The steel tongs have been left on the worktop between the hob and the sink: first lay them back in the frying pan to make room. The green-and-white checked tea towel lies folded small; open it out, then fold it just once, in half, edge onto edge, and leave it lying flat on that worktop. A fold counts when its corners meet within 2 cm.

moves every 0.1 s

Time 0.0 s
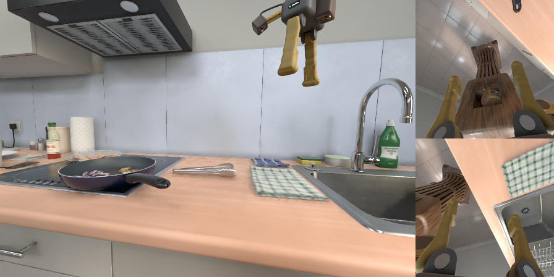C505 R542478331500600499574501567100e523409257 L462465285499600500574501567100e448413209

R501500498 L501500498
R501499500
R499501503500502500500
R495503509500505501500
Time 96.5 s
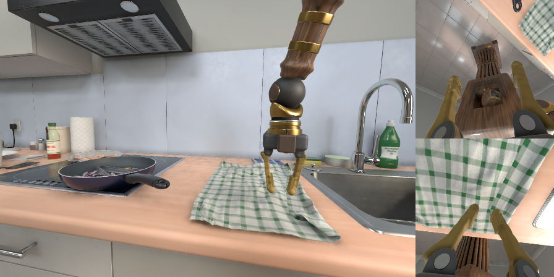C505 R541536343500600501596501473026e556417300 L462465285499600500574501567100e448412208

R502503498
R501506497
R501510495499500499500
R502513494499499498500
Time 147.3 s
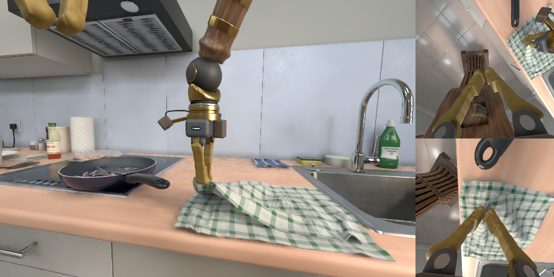C505 R495530335501600500529499596002e531417295 L465477288502599513558488581003e419442224

R484517485500497500500
R491512490
R495508494
R499504497
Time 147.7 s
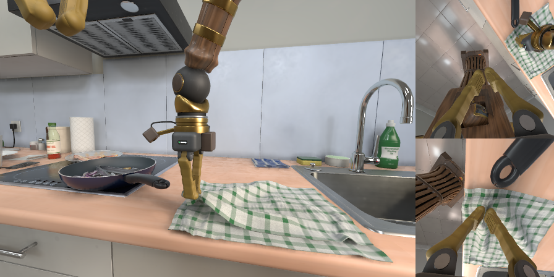C505 R491536332501600500527499596002e526420295 L465477288502599514558488581003e419442224

hold
hold
hold
R500502499
R498506498
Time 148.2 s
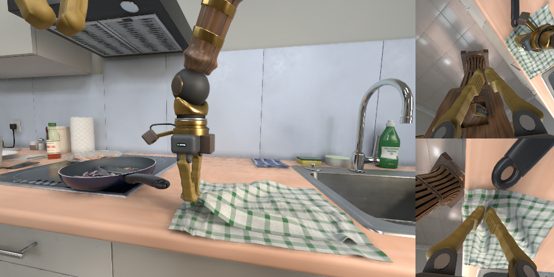C505 R490537331501600500527499596002e525420295 L465477288502599514558488581003e418442224

R496512498
R494516497500499501500
R495516497
R496512497
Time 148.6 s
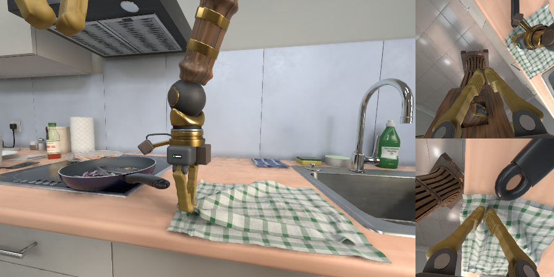C505 R488541331500600500526500597002e522423297 L465477288502599514557488581003e419442224

R498506498500500500500
hold
hold
hold
R502499499500500500540
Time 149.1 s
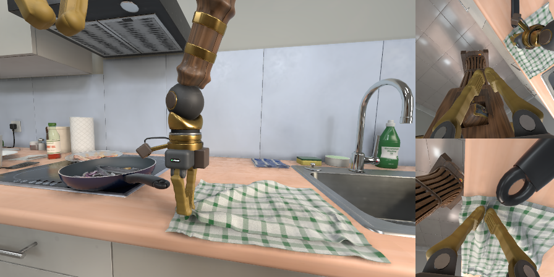C505 R487543331500600500526500597002e521424298 L465477288502599514558488581003e419442224

R502498499500500500540
R502495499500500500540
R502492499500500500540
R503486500500501500540
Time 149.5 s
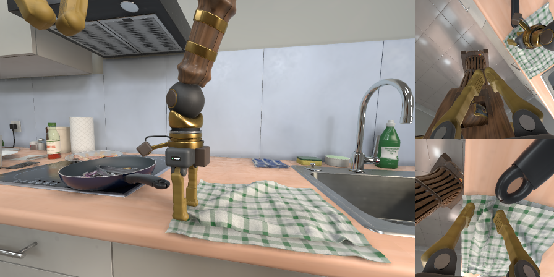C505 R488542331500600500526500596051e522423297 L465477288502599513558488581003e419442224

R507482503500503500540
R513480509500509500531
R522482515500516500500
R530487524500525500500
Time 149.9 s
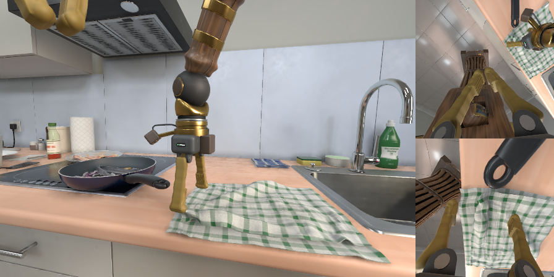C505 R491536334500600500535500594100e526420296 L465477288502599514558488581003e419442224

R538494530500533500500
R542499535501538500500
R544501536501541500500
R545501537501541500500
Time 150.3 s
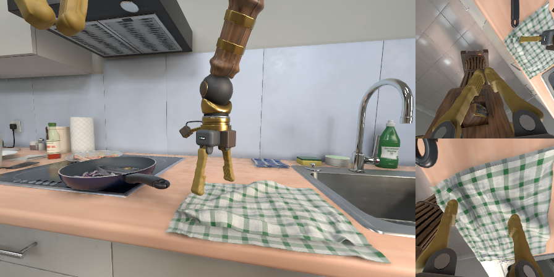C505 R503535344500600500566500575100e531421300 L465477288502599514558488581003e418442224

R546501536500542500500
R546502537500541500500
R545502537500541499500
R543503535501539499500
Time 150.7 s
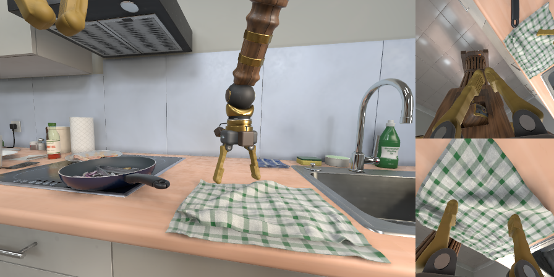C505 R520536359499600499596501527100e535424306 L465477288502599514558488581003e418442224

R539506531501536499500
R532512525501529500500
R524518517501521500500
R514521509501512500500
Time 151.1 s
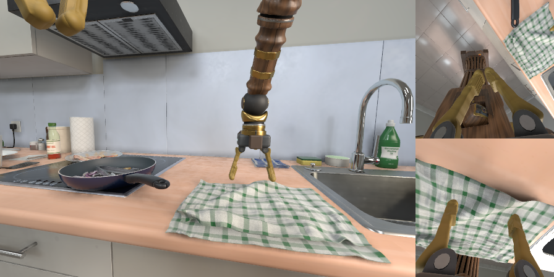C505 R531540369500600500599500490100e537430312 L465477288502599514558488581003e418442224

R507520503
R503515500
R501510499
hold
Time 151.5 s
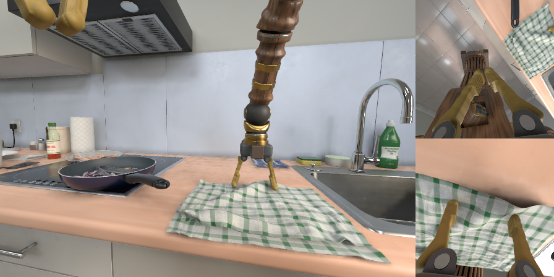C505 R533546370500600500599500485100e537434316 L465477288502599514558488581003e418442224

hold
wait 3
R502500499
hold
R502501499
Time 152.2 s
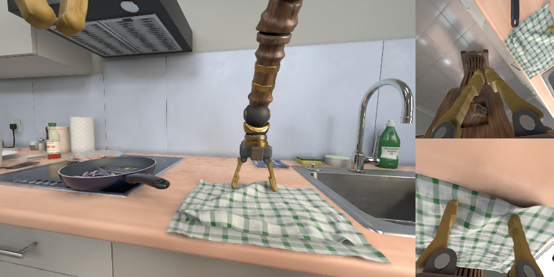C505 R533547370500600500599500485100e537434316 L465477288502599514558488581003e419442224

R501501499
R501502500
R501502503
R502502510
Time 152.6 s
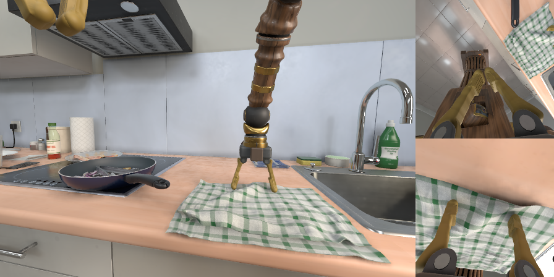C505 R532547371500600500599500485100e537435317 L465477288502599514558488581003e419442224

R502501518500500500500
R503501525
R503501531
R503501534
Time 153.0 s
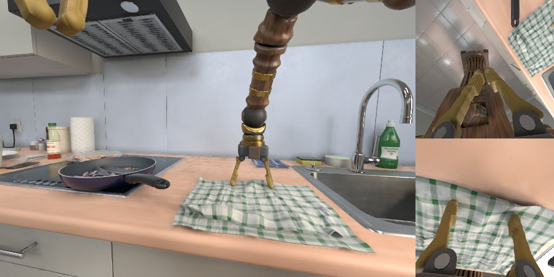C505 R533547379500600500599500485100e537439320 L465477288502599514558488581003e418442224

R503501536
R504501536
R504501536
R504501533500500500500
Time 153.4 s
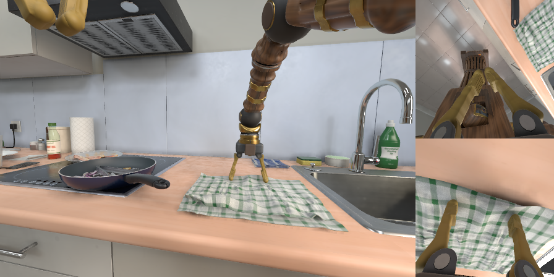C505 R533547392500600500599500486100e538449326 L465477288502599514557488581003e418442224

R504501530
R503501524
R503501516
R503501508
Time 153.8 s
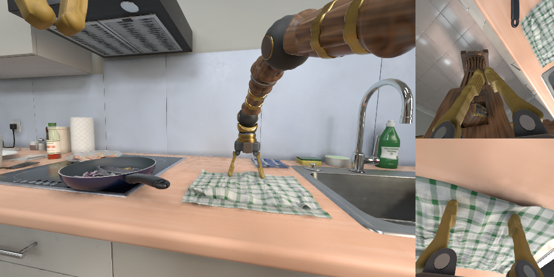C505 R533547401500600499599500486100e540459330 L465477288502599514558488581003e418442224

hold
hold
R502501497
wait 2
R502495497
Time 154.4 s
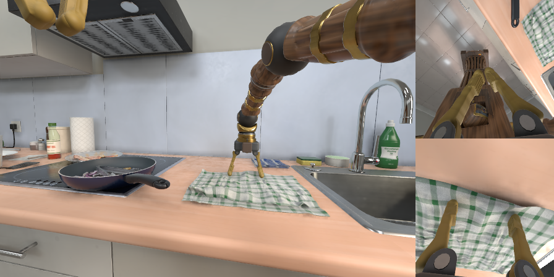C505 R533547403500600500599500486100e540461331 L465477288502599514557488581003e419442224

R502489497
R502483497
R501481496
R501486495
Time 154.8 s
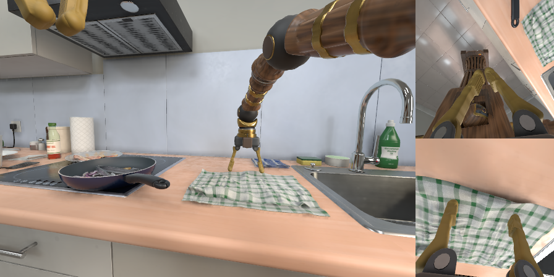C505 R534543403500600500599500486100e540458330 L465477288502599513558488581003e419442224

hold
hold
hold
R503496493500500500460
R505493489500500500460
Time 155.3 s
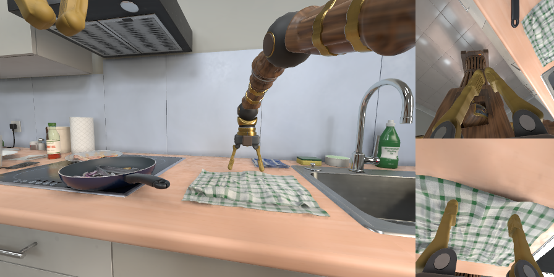C505 R534541403500600500599500486097e541457329 L465477288502599513558488581003e419442224

R508488482501500500460
R511485474501500500461
R515484463
R519485454500501500500
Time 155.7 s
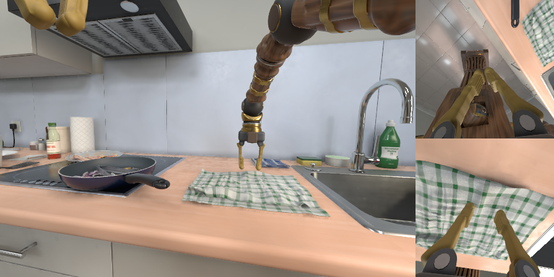C505 R536538397500600500599500486042e542446325 L465477288502599513558488581003e419442224

R522489446
R524492441
R526496437500501499500
R527499436499502499500
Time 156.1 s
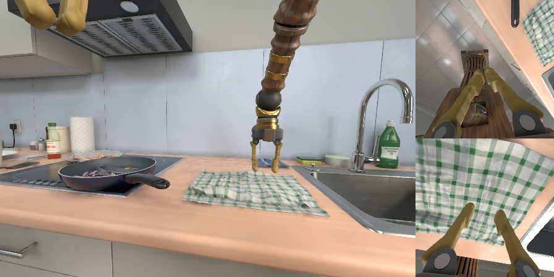C505 R544534376500600501599501485042e546430314 L465477288502599513558488581003e419442224

R527500436
R525501439
R522500447500501500500
R519500455
